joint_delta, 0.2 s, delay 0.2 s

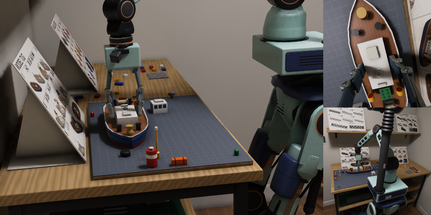R joints 4 49 27 94 -29 45 -53, 546 142 898, 0 0 -100, 100 -1 0, 63. Torso joints 416. Base. Camera 646 1596 1321, -13 -95 -28, -99 15 -4

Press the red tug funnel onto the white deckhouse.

R438460497472545557613475 B500500500
